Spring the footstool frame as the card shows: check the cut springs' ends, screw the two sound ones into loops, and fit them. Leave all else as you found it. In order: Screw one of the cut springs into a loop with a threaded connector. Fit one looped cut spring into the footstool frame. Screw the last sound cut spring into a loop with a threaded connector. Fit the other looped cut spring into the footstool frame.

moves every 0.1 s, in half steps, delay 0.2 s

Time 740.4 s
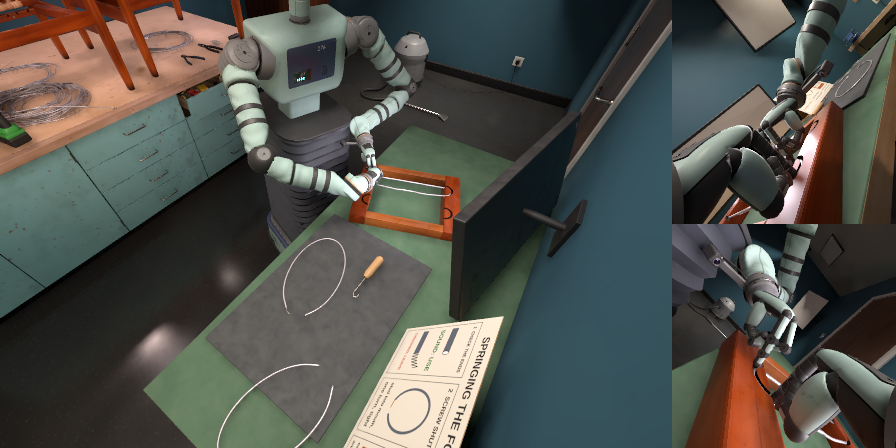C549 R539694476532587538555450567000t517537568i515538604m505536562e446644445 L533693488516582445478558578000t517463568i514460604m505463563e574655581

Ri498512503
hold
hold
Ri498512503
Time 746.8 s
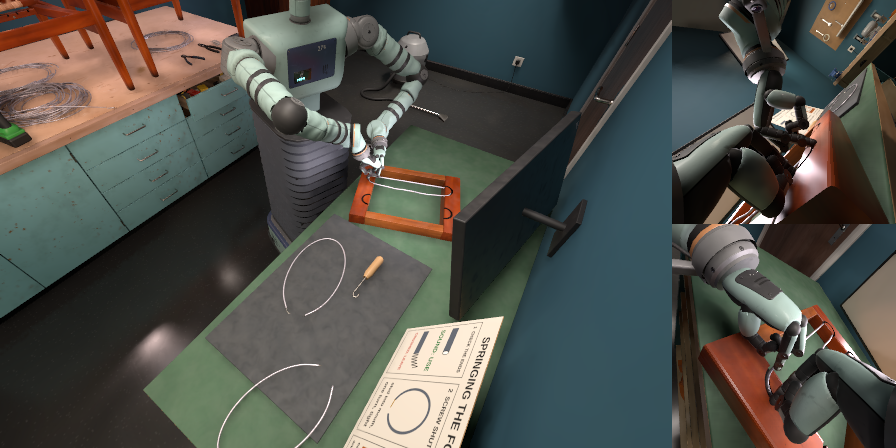C549 R532694482488599501599512493000t517537568i515535603m505536562e470606440 L541695488502575434498566575000t518463567i515459605m505463563e584643583

R496488499499500496500i498511503 L498484501
R498486501i498511503 L498482501t499500500i500502499
R498482501499500496500i498511503 L498480501t500498499i499498501
R497472495499500487500i499506501 L502472507502498500500e513482499
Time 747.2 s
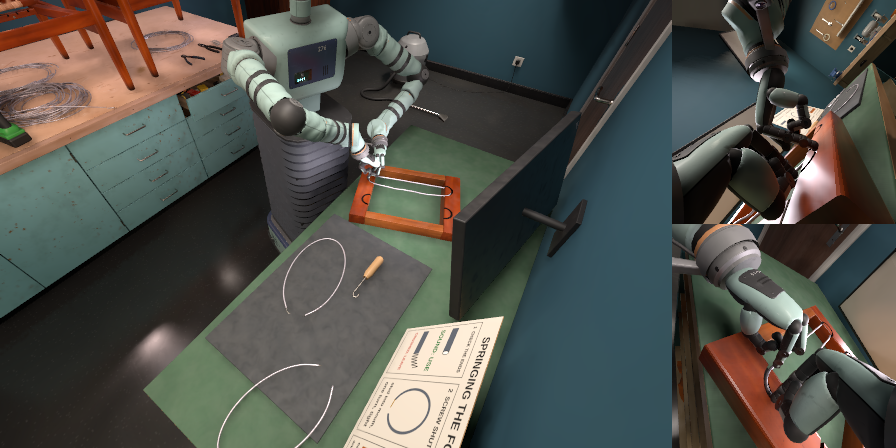C549 R532692482490599501599510493000t517537568i515540604m505536562e468606438 L541693488502575434498566575000t518465569i515462604m505463563e584642584

R495462488497500477500i501495499 L507462512504496501500e517472506
R493458486499500471500i501492498 L511458515504494499500e516470512
R493458486499500469500 L510456517504494499500
R493458486497500468500e447518481 L510456517504494499500
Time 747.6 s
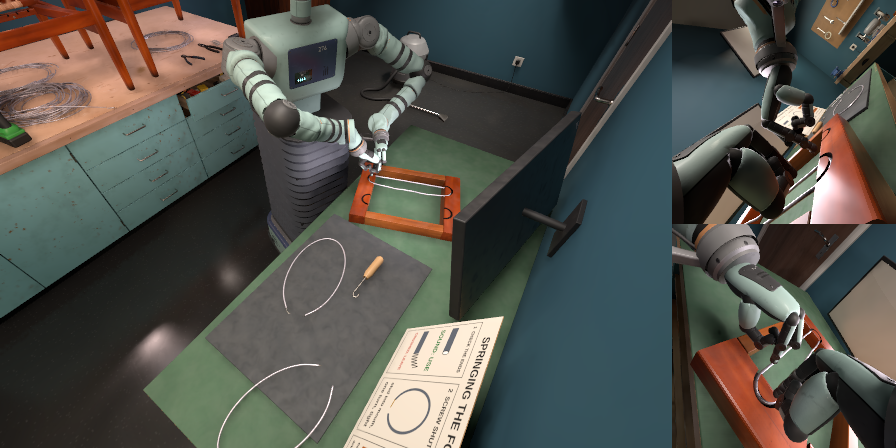C549 R532687481500600500600500493000t517537568i514546606m505536562e463606435 L542687489503576436496565576000t518463568i514460604m505463563e587639585

R493458486497500470500 L513456515504494499500
R496472491499500479500 L508472510502496500500
L501490504
R498496500
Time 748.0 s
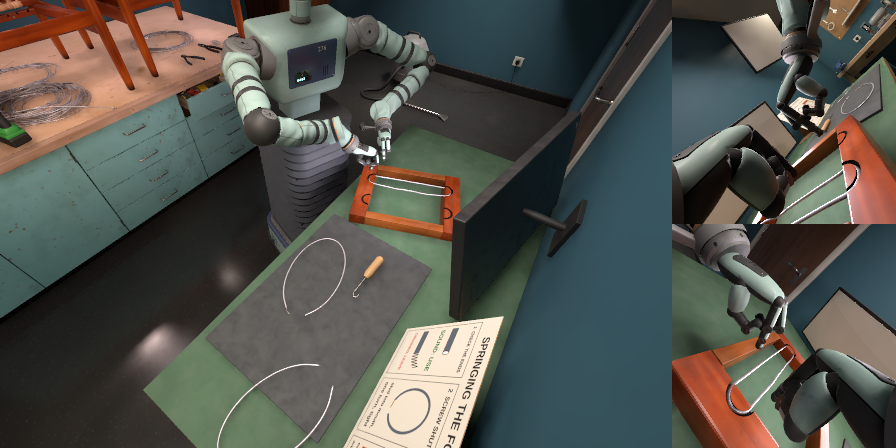C549 R531677477522597498597477493000t517537568i514541605m505536562e451609431 L546678493506579439493562578000t518463568i514460605m505463563e590631588

hold
hold
hold
L498496501
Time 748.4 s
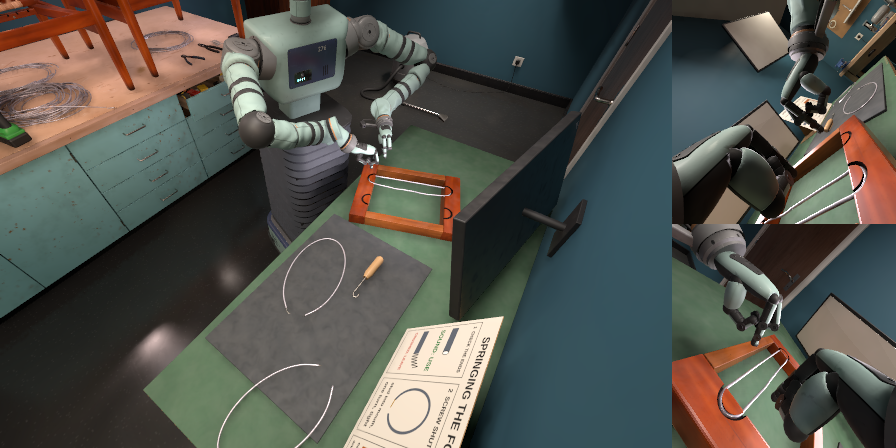C549 R532676477526597498596474493000t517537568i514541605m505536562e449610430 L546677494507579439492562578000t518463568i514460605m505463563e590630589

R497498505
L498496501
hold
L498498501
hold
R488492491500504500500 L502492499501498502500
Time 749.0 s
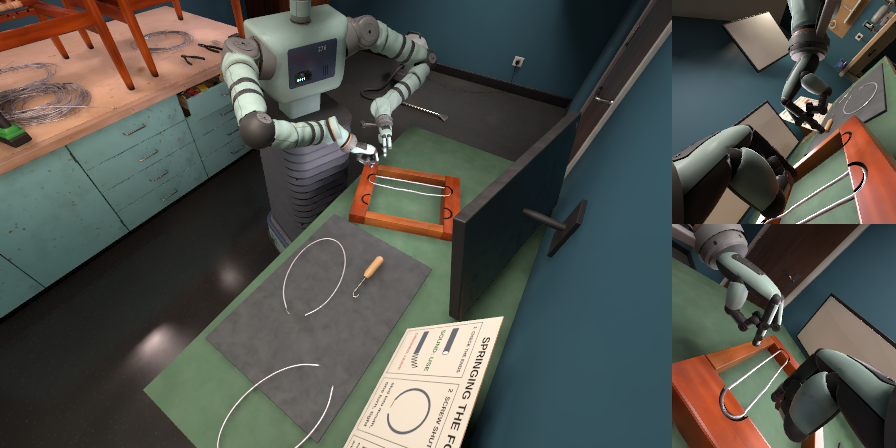C549 R531676477526597498596474493000t517537568i514541605m505536562e449611430 L546676494507579439492562578000t518463568i514460605m505463563e590630589

R463474464505512497500 L516474494507496506500
R442460441509520496500e419470478 L525458490512496511500
R434456433511524497500e410462482 L528452488515496514500
R434454433509524496500e406460488 L530452489515494514500
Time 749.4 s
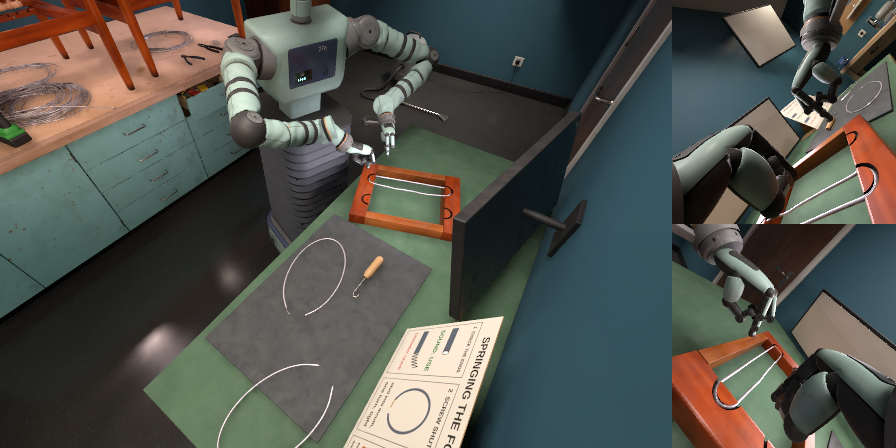C549 R526673472527596499595473486000t517537568i514541605m505536562e444609429 L549673493505581442489558580000t518463568i514460605m505463563e591628589

R436454435509524496500e404458495 L530454489515494514500
R436454435511524497500e404458505 L531454489516494512500
R436454433509524496500e405452512 L531452489514494512500
R436456435509524496500e411450520 L530452489513496513500
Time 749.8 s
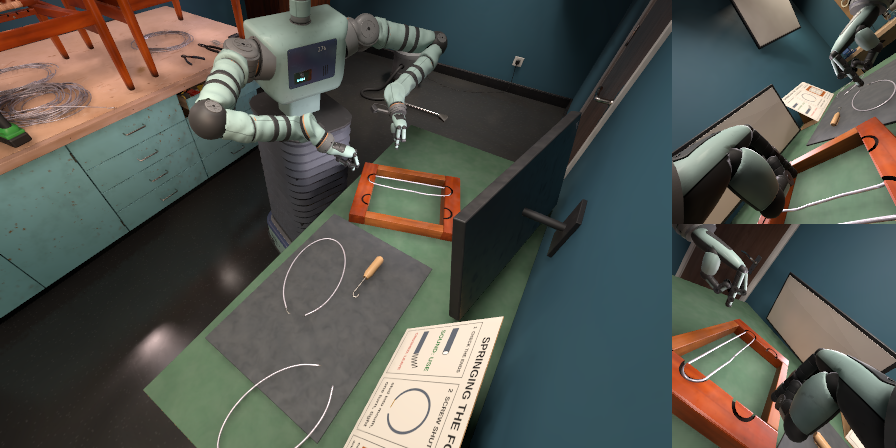C549 R512663457530595502590472467000t517537568i514541605m505536562e423601426 L556663490497588452479547586000t518463568i514460605m505463563e596614587

R436456435509524496500 L531452489515496514500
R436456433509524496500 L531454489515494514500
R436454435509524496500 L531454489515494514500
R444460443509520496500 L527458492512494511500
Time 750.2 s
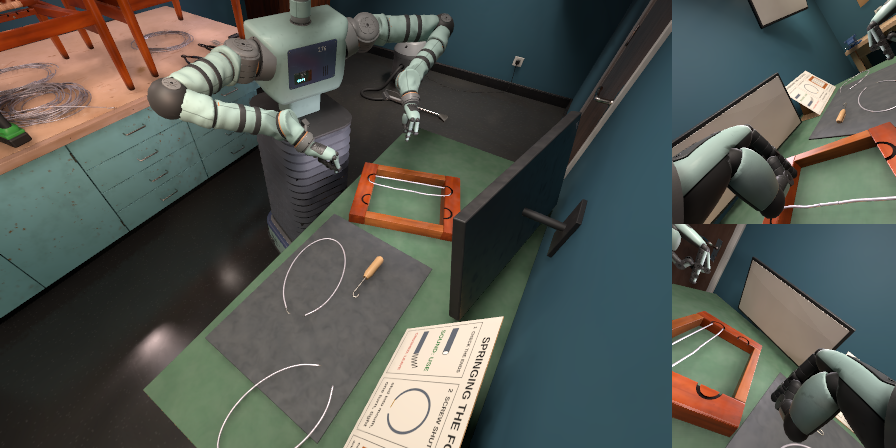C549 R498653441534594503581473449000t517537568i514541605m505536562e402590430 L563654488490592462472534590000t518463568i514460605m505463563e597599586

R470478470504512499500 L513476497507496506500
R491492494502504500500 L504492499
hold
hold
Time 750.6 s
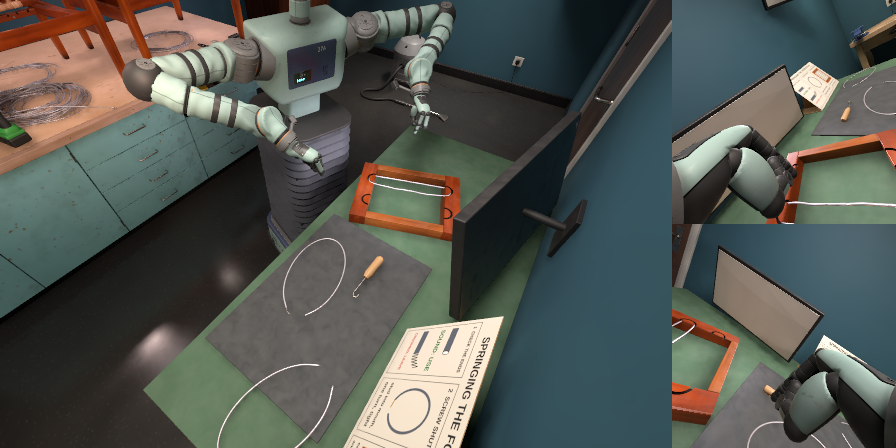C549 R489647432536593504574474438000t517537568i514541605m505536562e388583438 L567647487485593468466526591000t518463568i514460605m505463563e597590586

hold
hold
L497496503
hold
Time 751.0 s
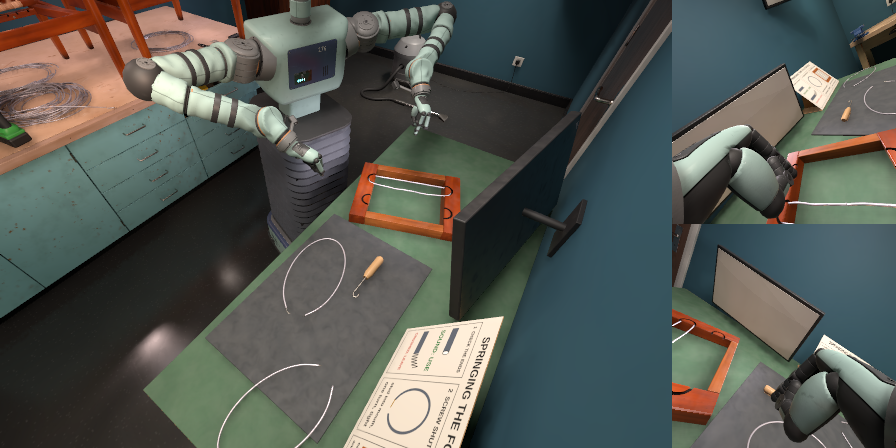C549 R489647432536593504574474438000t517537568i514541605m505536562e388583438 L568647486484593468466525591000t518463568i514460605m505463563e597590586

L497498503
hold
L500498502
hold
Lt500500503i500496501
Lt499503518i498482503
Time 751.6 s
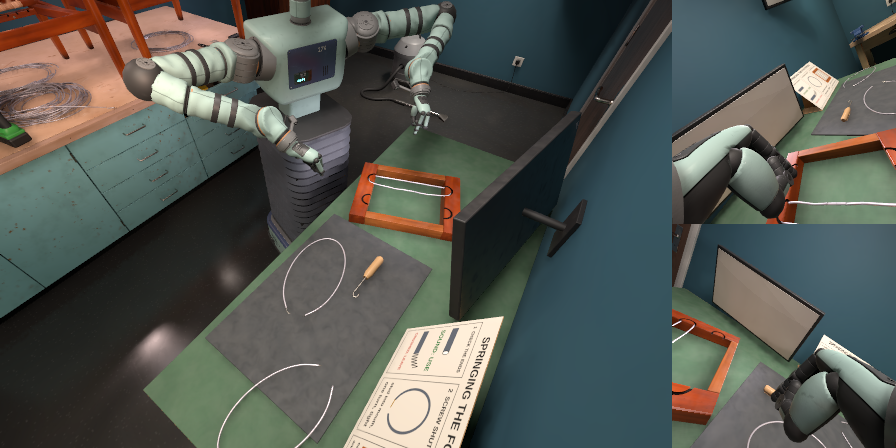C549 R489647432536593504574474438000t517537568i514541605m505536562e388583438 L567647487485593468466526591000t518463568i514460605m505463563e597590586

Lt497520534i498465503
Lt496540532i499458499
Lt496544518i500467496
Lt498529504
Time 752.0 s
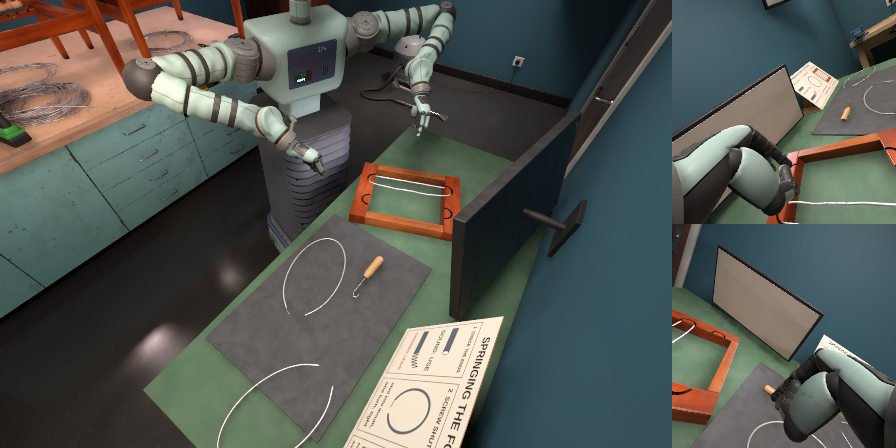C549 R489647432536593504574474438000t517537568i514541605m505536562e388583438 L567647487485593468466526591009t516471593i512436608m505463563e597590586

Lt499514499
Lt499506499
hold
hold
Rt500500501i500501500
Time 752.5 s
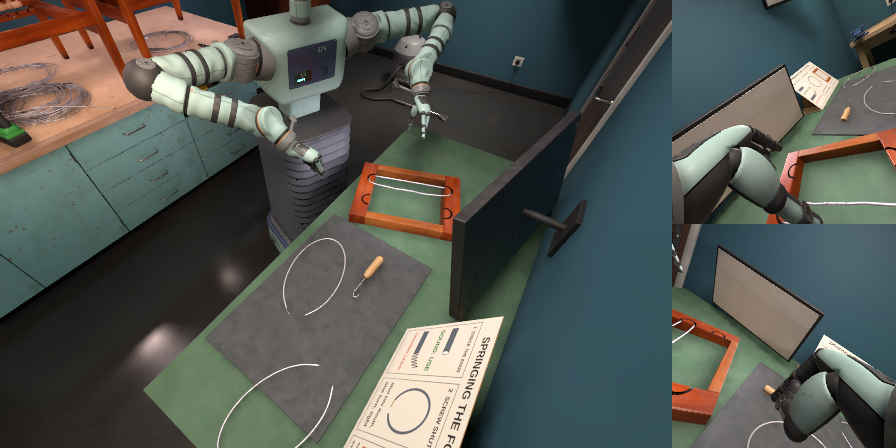C549 R489647432536593504574474438000t517537568i514541605m505536562e388583438 L567647487485593468466526591060t512510603i513412604m505463563e597590586

Rt500499512i499512503
Rt498486530i498530503
Rt496463535i498543500
Rt496454524i500538497
Rt497466509
Rt499482499i500512497
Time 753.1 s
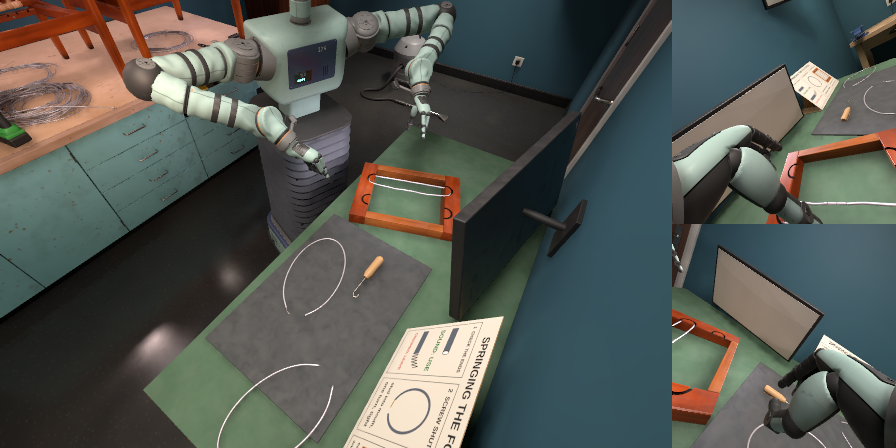C549 R489647432536593504574474438024t515517602i512571608m505536562e388583438 L567647487485593468466526591060t512510603i513412604m505463563e597590586

Rt500493498
hold
hold
B501498501
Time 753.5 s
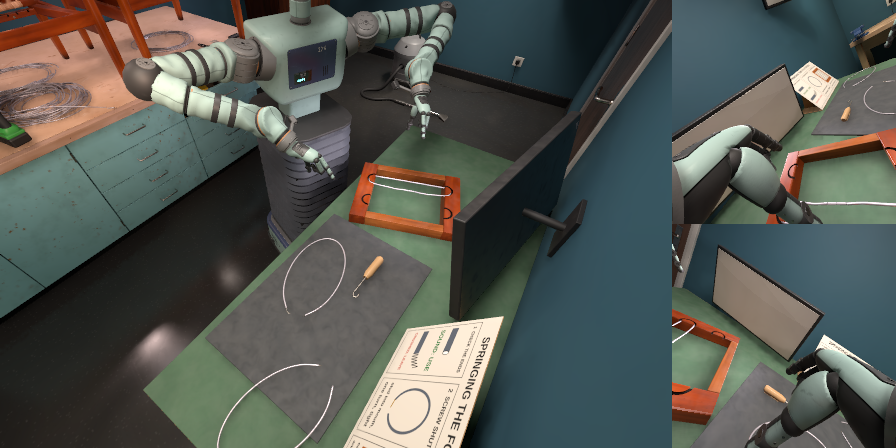C549 R489647432536593504574474438059t513491604i513589604m505536562e388583438 L567647487485593468466526591060t512510603i513412604m505463563e597590586

B504489503
R498498500 B509477507
B514466511
B518457514
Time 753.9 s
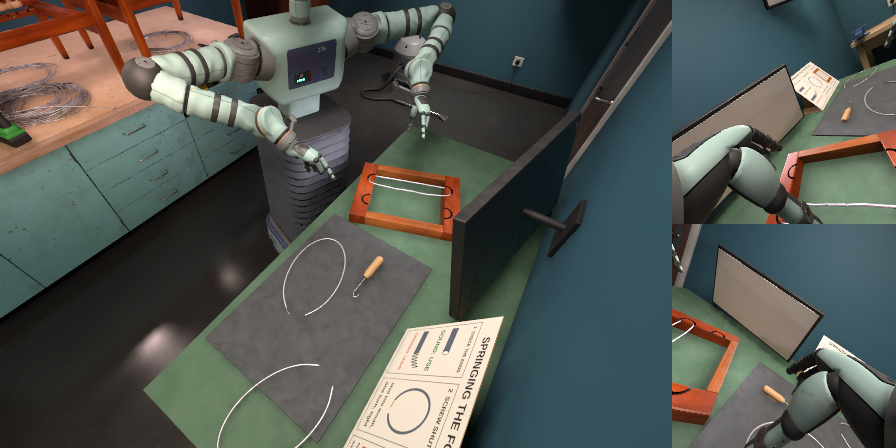C549 R489646430535594504574474438061t513489603i513589604m505536562e387583436 L567647486484593467466526590060t512510603i513412604m505463563e596590585

B521450516
L498496500500500500500 B522445517
B523444517
B522446517
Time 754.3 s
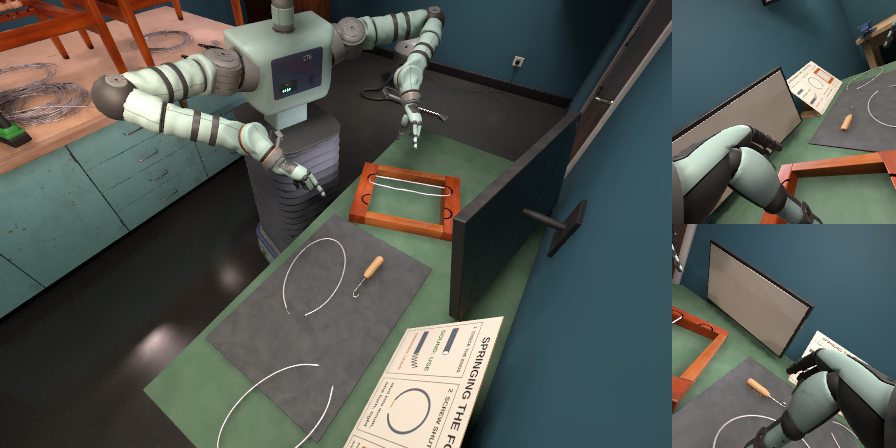C549 R480647408535593506577474442061t513489603i513589604m505536562e379583409 L555647468486593467461525589060t512510603i513412604m505463563e579590569

B520451516
B517458513
B513468510
L502498507 B508480506
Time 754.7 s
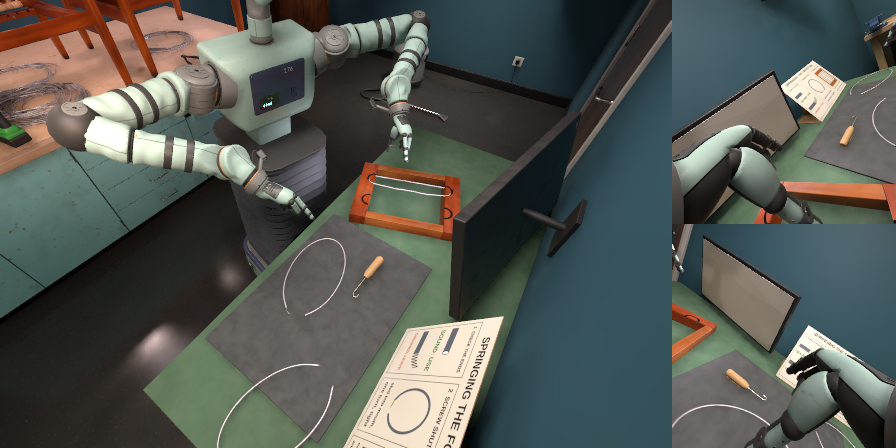C549 R475647391535593508580474446061t513489603i513589604m505536562e375583390 L547647454488594467457525587060t512510603i513412604m505463563e568590558

B504491503
B503492503
B504482505
B507470508
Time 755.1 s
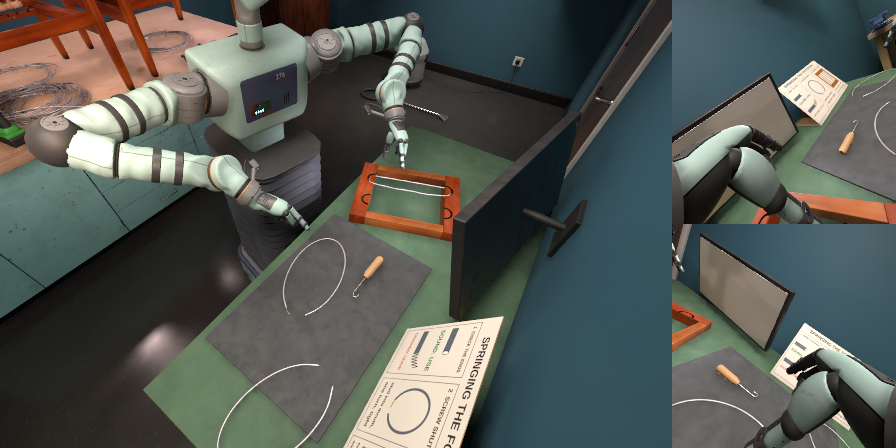C549 R473647384535593508581474447061t513489603i513589604m505536562e373583379 L544647448488593466456526586060t512510603i513412604m505463563e562590552

B511460511
B514450514
B515444516
B516442516
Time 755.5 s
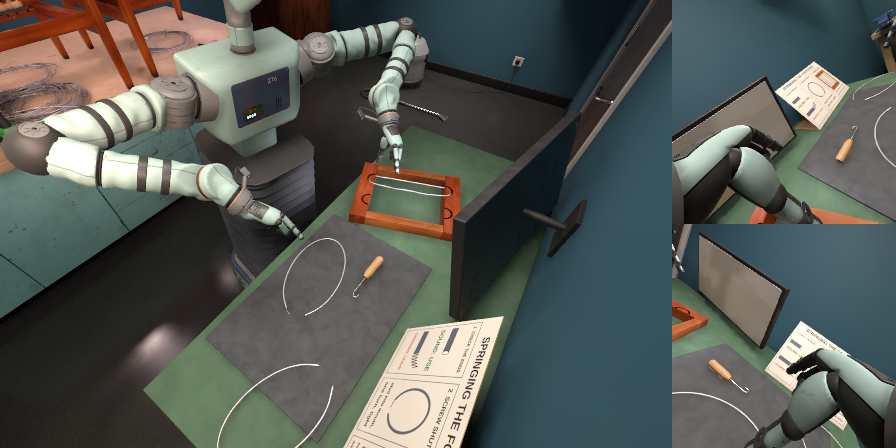C549 R468647373535593509582474449061t513489603i513589604m505536562e368583367 L537647439489593466454526585060t512510603i513412604m505463563e554590543

B516443516
B515445516
B513451514
B511460511
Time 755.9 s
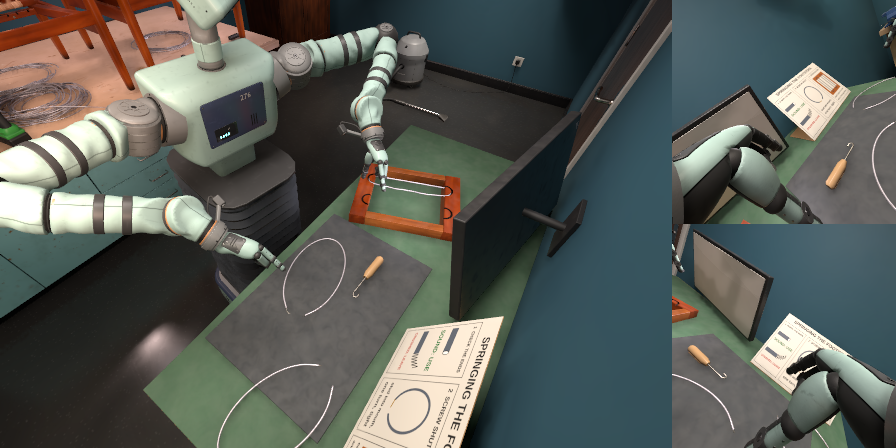C549 R460647352534593511585474454061t513489603i513589604m505536562e361583341 L526647421491593466449526582060t512510603i513412604m505463563e537590527

B508471508
B505483505
B502492502
B501490503
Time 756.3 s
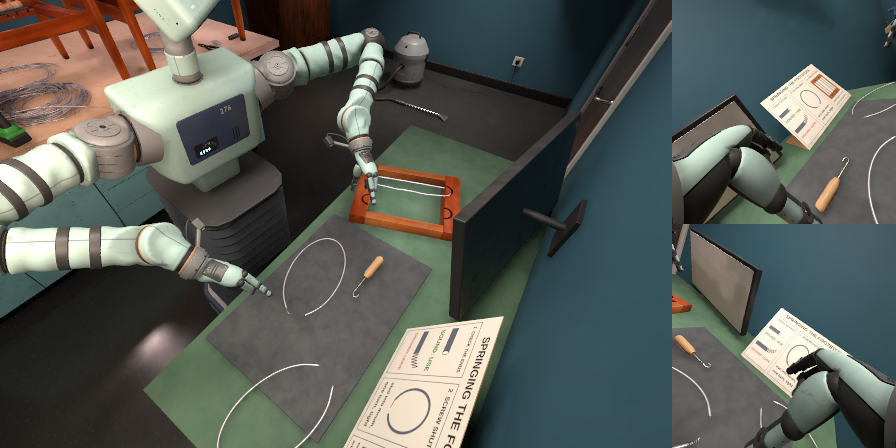C549 R455647338534593512586474456061t513489603i513589604m505536562e356583323 L519647409492594466447525581060t512510603i513412604m505463563e526590515

B503479507
B505466510
B507455513
B509447516
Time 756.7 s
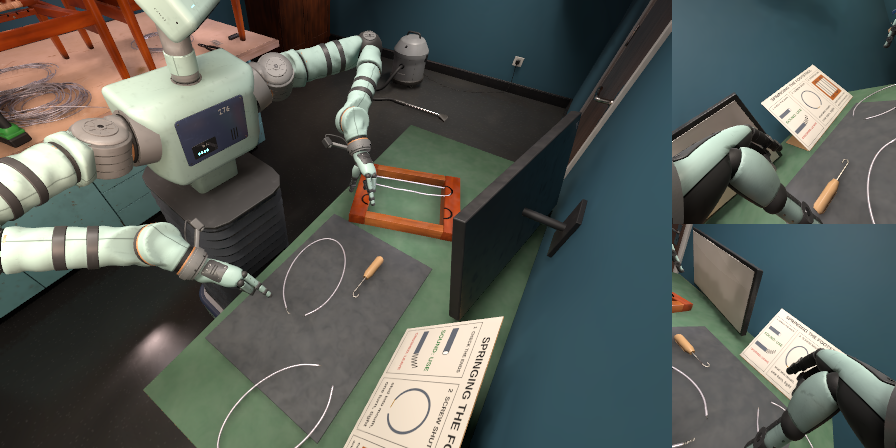C549 R455646336533594512587474458061t513489603i513589604m505536562e354583316 L517647408492593464445526579060t512510603i513412604m505463563e521590511

B509442517
B509441518
B509442518
B509446516
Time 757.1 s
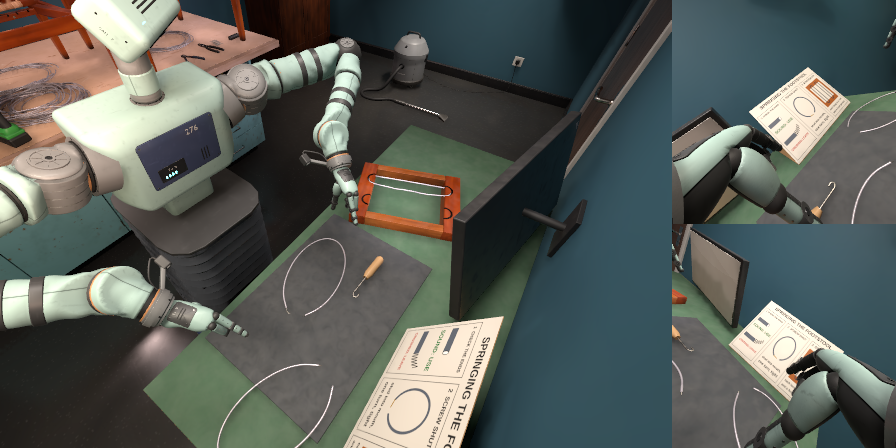C549 R445647314533593514589474462061t513489603i513589604m505536562e348583295 L504647389495594465442525577060t512510603i513412604m505463563e506590496

B508454514
B506463511
B504474507
B502487503
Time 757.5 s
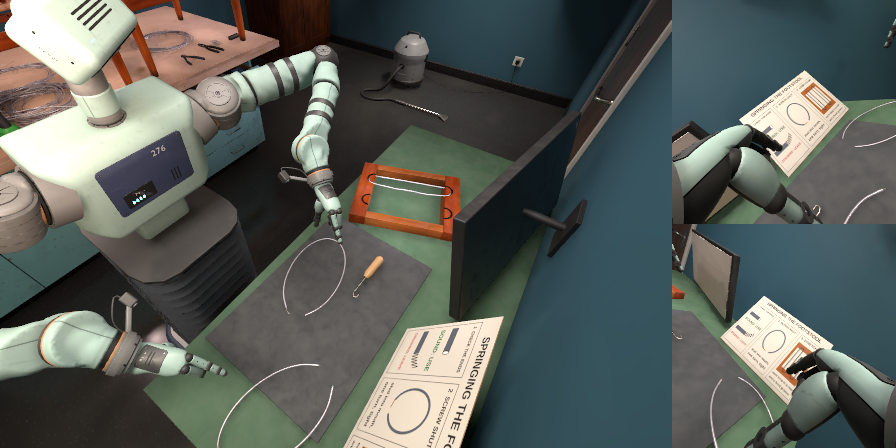C549 R439647297532593516591474466061t513489603i513589604m505536562e343583271 L495647375496594465438525574060t512510603i513412604m505463563e491590481

hold
hold
hold
hold
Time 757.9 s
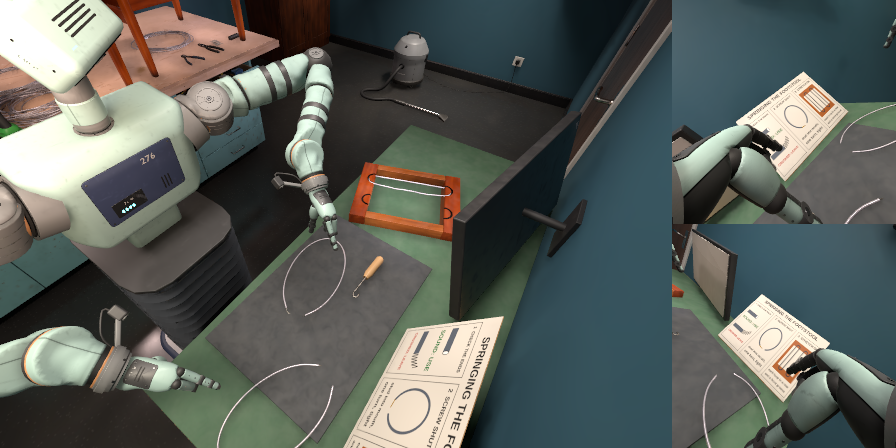C549 R438647294532593516591474467061t513489603i513589604m505536562e342583264 L493647372496593464437526573060t512510603i513412604m505463563e486590476

hold
hold
hold
hold
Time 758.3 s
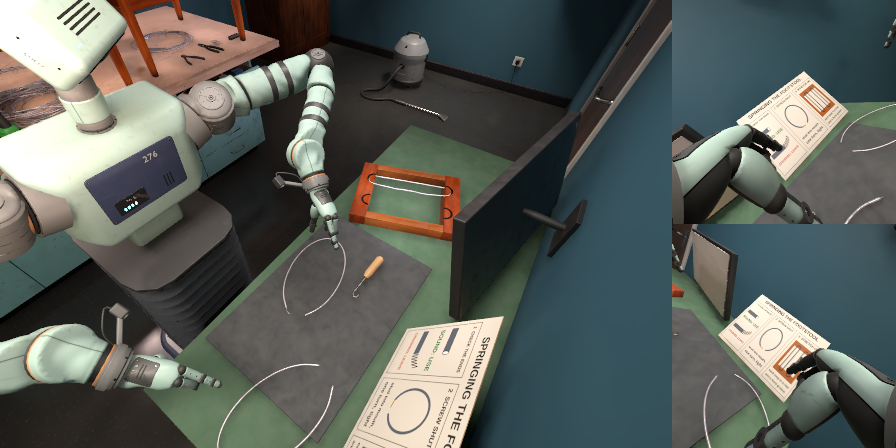C549 R439647293532593516591474467061t513489603i513589604m505536562e342583265 L493647372496593465437526574060t512510603i513412604m505463563e486590476

hold
hold
hold
hold
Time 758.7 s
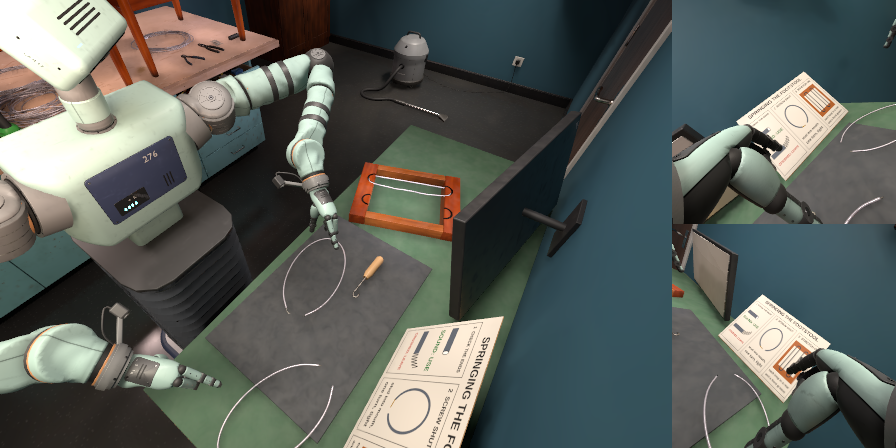C549 R439647294532593516591474467061t513489603i513589604m505536562e342583265 L493647372496593464437526573060t512510603i513412604m505463563e486590476

hold
hold
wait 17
R522516503501502502500t499504501i500496501
R546534507505502505500t499507502i500493502
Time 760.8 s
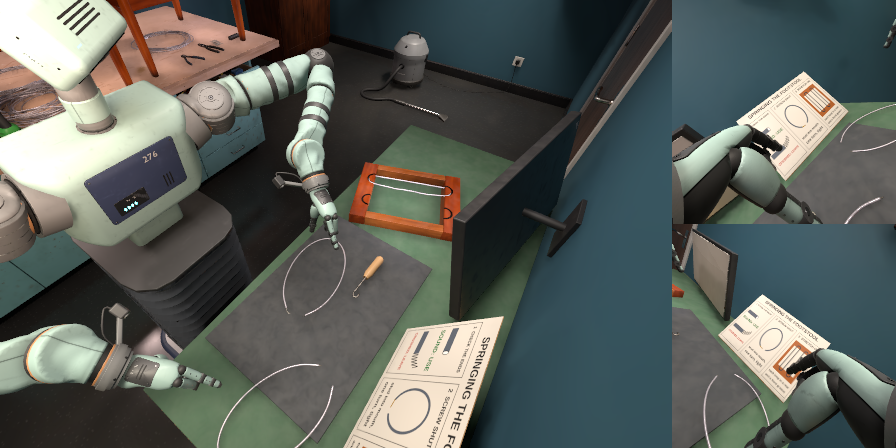C549 R439647294532593516591474467061t513489603i513589604m505536562e342583265 L493647372496593464437526573060t512510603i513412604m505463563e486590476

R555538509506502508500t500513503i500488503
R555538509504504507500t500505501i500496501
R553538509503504505500t500504497i500496496
R551538510505504505500t500502495
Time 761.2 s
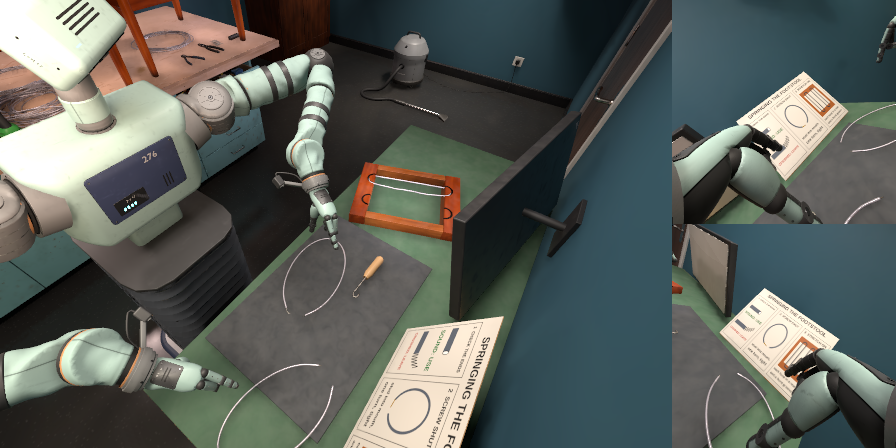C549 R447653295529594519591479465051t513495605i513582606m505536562e353587262 L493647372496593465437526573060t512510603i513412604m505463563e486590476

R551536508505504505500t500502495i500497494
R551536508505504505500t500505492i500497494
R551538508505504505500i500496494e568522515
R554538507503504505500t500505493i500494492
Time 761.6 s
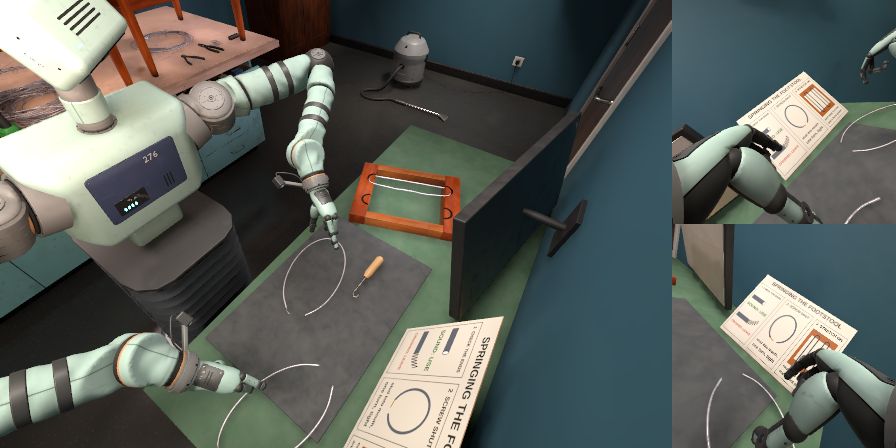C549 R459663297525595521591485462043t513501601i513577602m505536562e368594263 L493647372496593464437526573060t512510603i513412604m505463563e486590476

R554538507502502507500t500505494i500496494
R551540508504502507500t500506495i500494496
R551538508505504505500t500509497
R552536506505504505500i500494500
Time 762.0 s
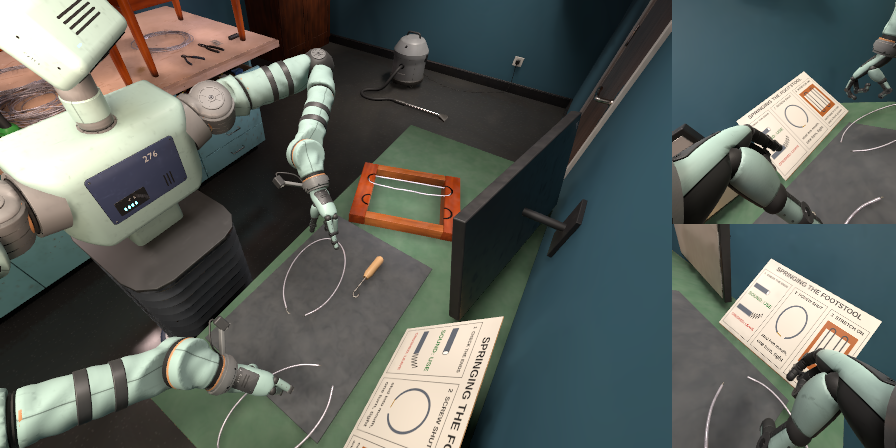C549 R471672299520595524591491460033t513507593i513570593m505536562e383598266 L493647372496593464437526573060t512510603i513412604m505463563e486590476

R550536506505504505500i501495500
R548536506503504505500i501495500
R544534505501502502500t501501500i501495500
R536530503502502500500t501501500i501495500
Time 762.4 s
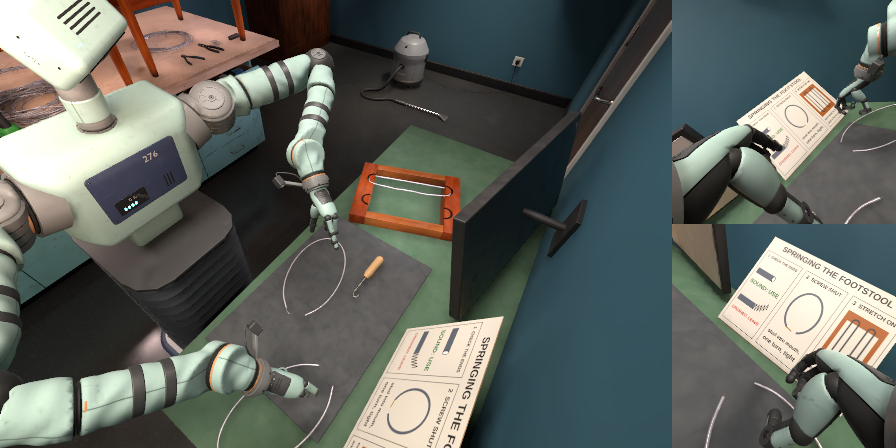C549 R483681300515595528590498457022t513515590i513564592m505536562e395603273 L493647372496593464437526573060t512510603i513412604m505463563e486590476

R529528501t500501500
R525526500t500503500i500498500
R523526499498500500500t500503500
R521526499t500504499i500495498m500500499e529516532
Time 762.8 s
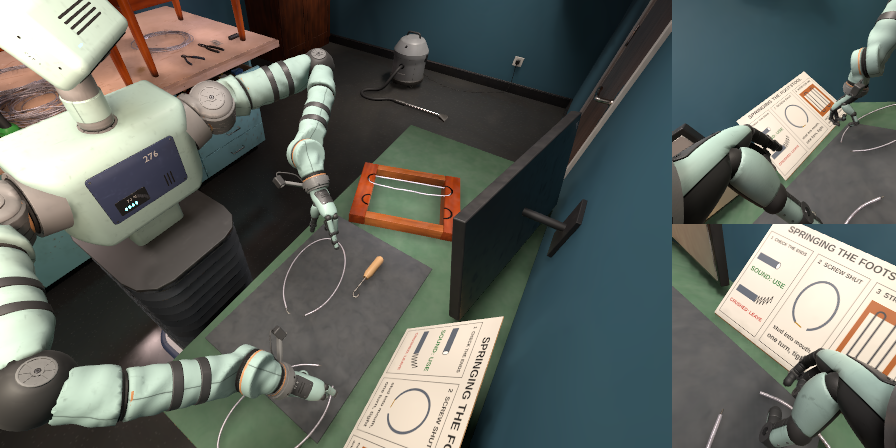C549 R492689301514594530590501456018t514517590i515558592m505536562e404608280 L493647372496593464437526573060t512510603i513412604m505463563e486590476

R521526499t501501500i500500499m500501500
R520522501t500502499i500497499
R512512501t500500501i499502501m500500501
Ri500501501
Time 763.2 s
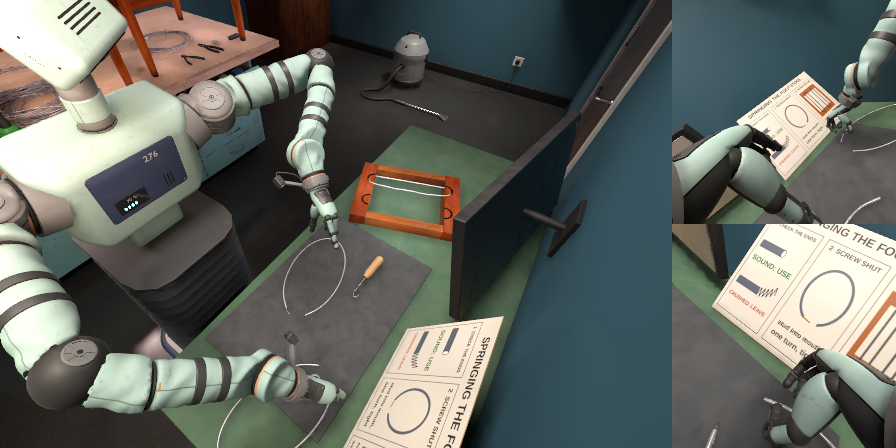C549 R498696301514595529590501456013t514521590i514556591m505536562e412613288 L493647372496593464437526573060t512510603i513412604m505463563e486590476

hold
Ri500501500
hold
hold
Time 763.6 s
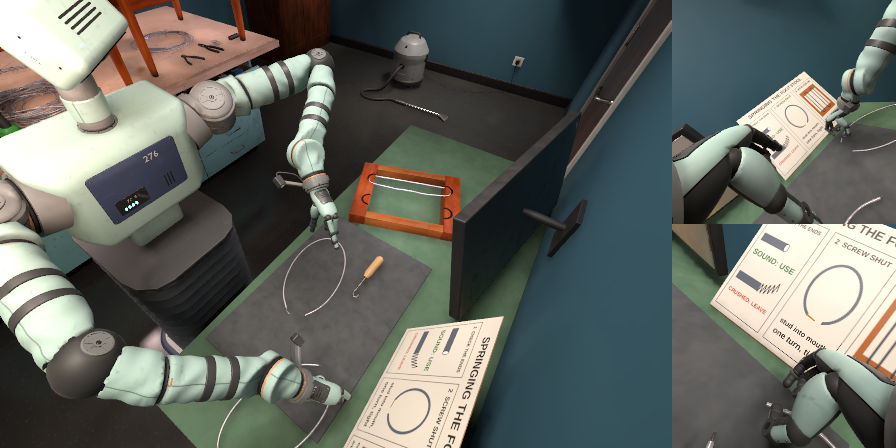C549 R500698301514595529590500456013t514521591i514557592m505536563e412614289 L493647372496593464437526573060t512510603i513412604m505463563e486590476

hold
R496496501
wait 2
R494502499500488500500t500501500
R494508499500476500500t500504499i500497499m500500499
R499508498500472500500t500502500i500499500m501500500
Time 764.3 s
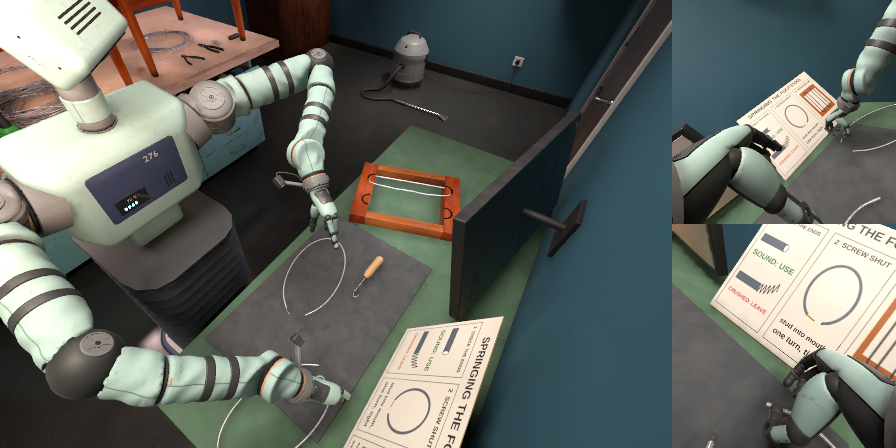C549 R500697301514595529590500456014t514521591i514558592m505536563e412614289 L493647372496593464437526573060t512510603i513412604m505463563e486590476

R499506498500472500500t501506498i501494498m500500499
R492506498502480499500t501511495i502489495m500500497
R493500496500492498500t500499500i500500501m500500501
Rt500496501m500500501
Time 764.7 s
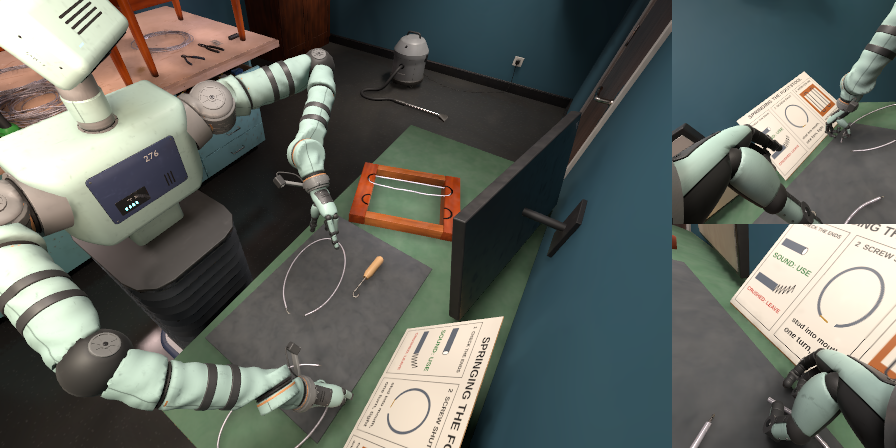C549 R500700301507595531597501475010t514524590i514556591m505536562e411620290 L493647373496593464437526573060t512510603i513412604m505463563e486590476

hold
hold
hold
R496502501
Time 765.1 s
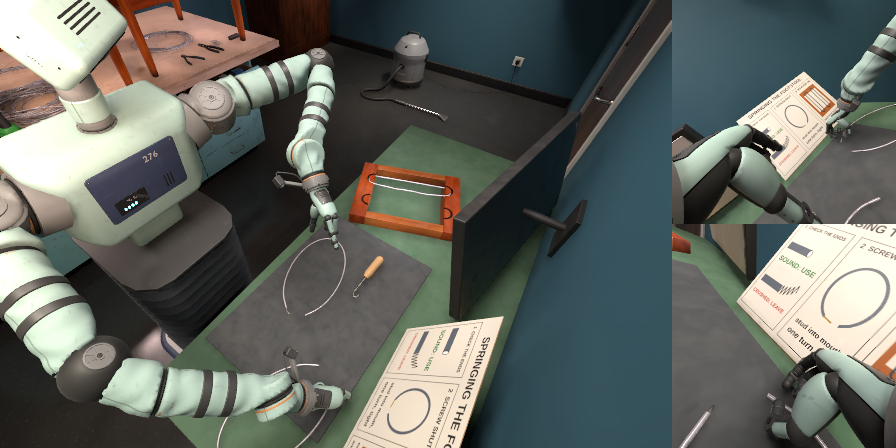C549 R499701300507595532598500478009t514524590i515555592m505536562e410622290 L493647372496593464437526573060t512510603i513412604m505463563e486590476

R496506501
R496506501
R496504501
R496504501
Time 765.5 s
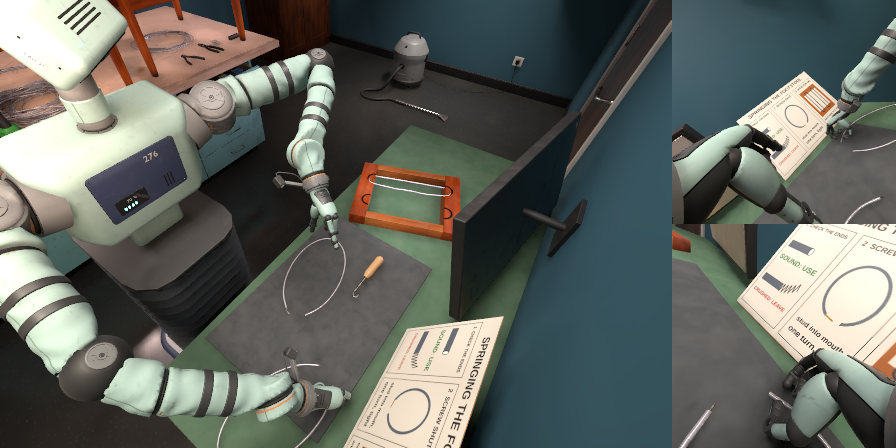C549 R499702301507595532598500478010t514523590i515556592m505536562e410624291 L493647372496593464437526573060t512510603i513412604m505463563e486590476

R496506501
hold
hold
hold
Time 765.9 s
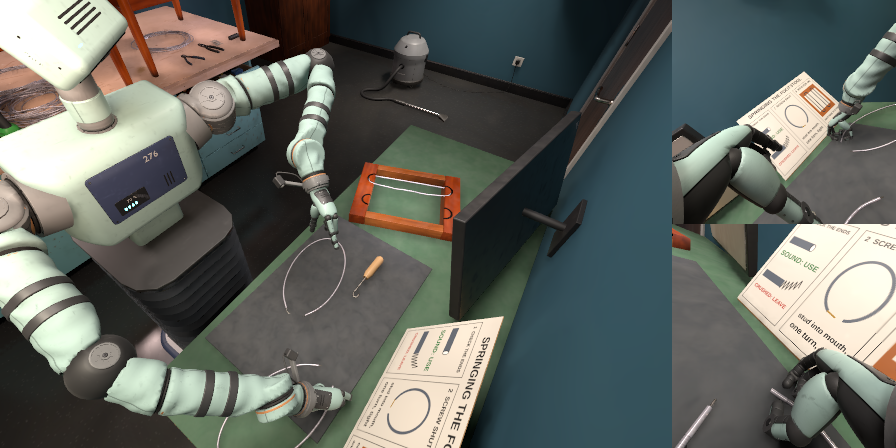C549 R499703300507595532598500478010t514523590i515555591m505536562e410625292 L493647372496593464437526573060t512510603i513412604m505463563e486590476

Rt500504500i500495500
hold
hold
Rt500503501i501496501
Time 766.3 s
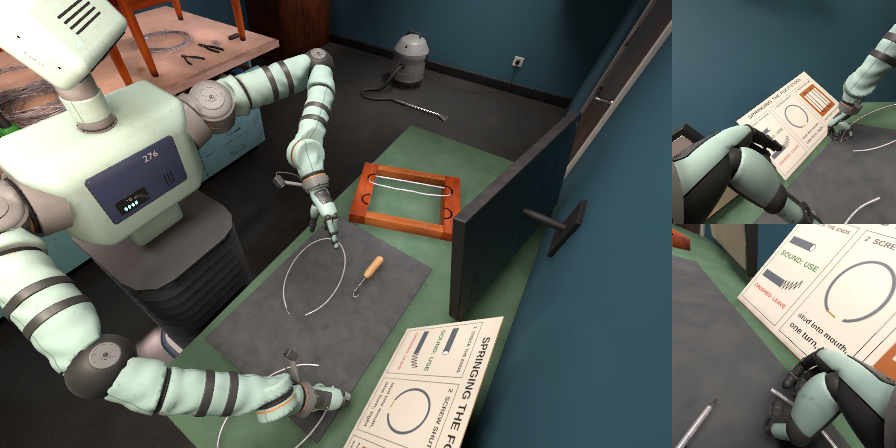C549 R499703300507595532598500478008t515525590i515553591m505536562e410626292 L493647372496593464437526573060t512510603i513412604m505463563e486590476

Ri501496501
Ri501496500
Rt499502500i500495500
Rt500503500i500495500
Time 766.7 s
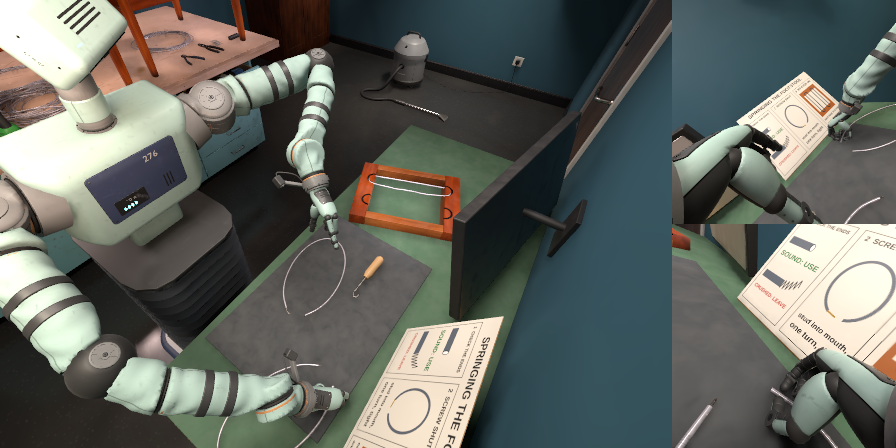C549 R499703300507595532598500478002t515528590i516548592m505536562e410626292 L493647372496593464437526573060t512510603i513412604m505463563e486590476

Rt499503500i500495500
Rt499504501
hold
Rt501507496i502493495m500500499
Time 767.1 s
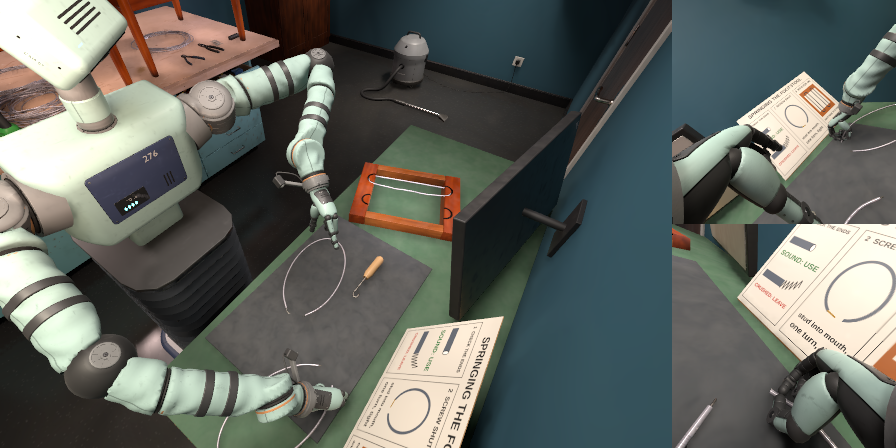C549 R499703300507595532598500478000t515530590i516543592m505536562e410626292 L493647372496593464437526573060t512510603i513412604m505463563e486590476

Rt502515490i504485488m500500498
Rt503522484i505479481m500500497
Rt503521484i505480482m500500497
Rt503522484i505479482m500500497
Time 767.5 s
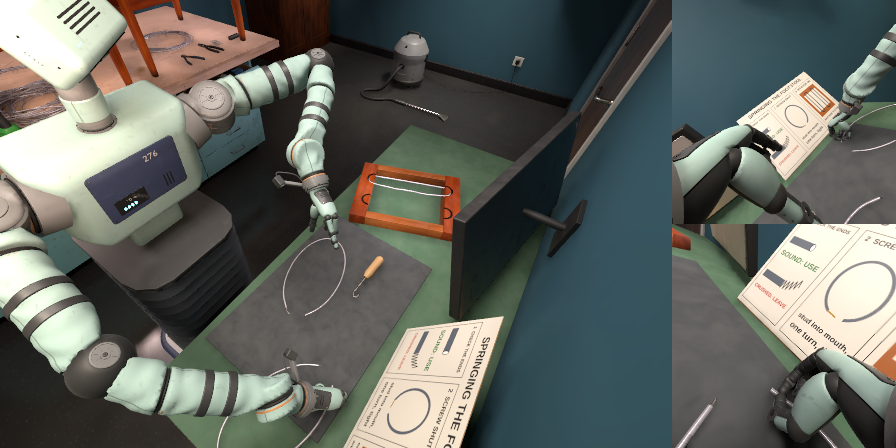C549 R499703300507595532598500478000t515531590i516543591m505536561e410626292 L493647372496593464437526573060t512510603i513412604m505463563e486590476

Rm500500497
Ri505479481
Rm500500497
hold
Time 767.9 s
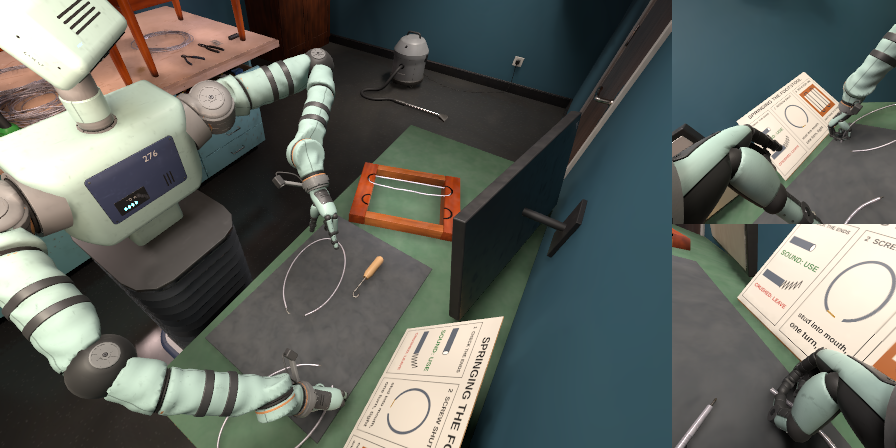C549 R499703300507595532598500478000t515532590i516542592m505536557e410626292 L493647372496593464437526573060t512510603i513412604m505463563e486590476

hold
R496490501503500497500t503522483m500501498
R494482499505502495500
R494476499506502493500t503519486i505482484
R492474498504502491500t502515490i504485488m500501498
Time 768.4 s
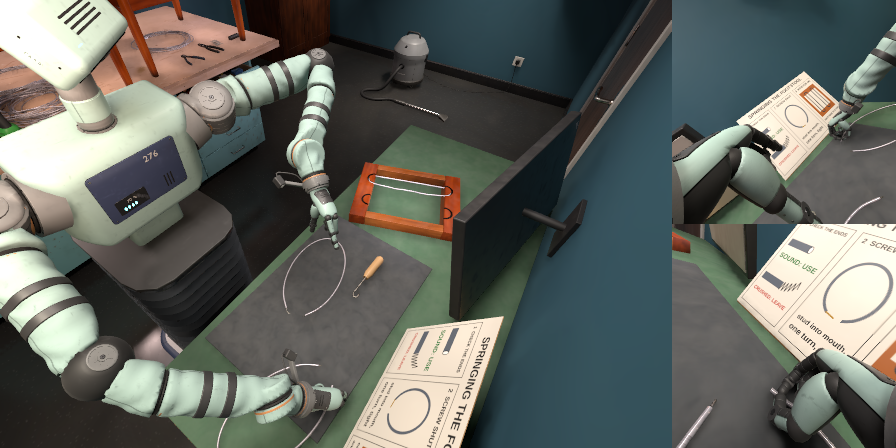C549 R499702301508594533597499478000t515532590i516542592m505537554e409625291 L493647372496593464437526573060t512510603i513412604m505463563e486590476

R492482500503500495500t501511493i502489492
hold
hold
hold
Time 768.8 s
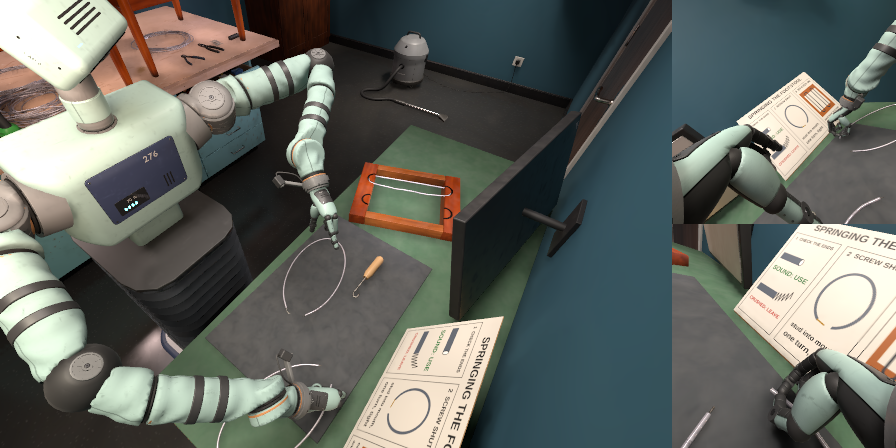C549 R499699300513593536597496477000t515532590i516542592m505538552e407623287 L493647372496593464437526573060t512510603i513412604m505463563e486590476

hold
R489470495505502489500e487480476 Lt500498501i500503501
R483444492511504478500 Lt500493501i500508499
R479438493512504476500t501512493i502488491m500500501 Lt501490498i500512493
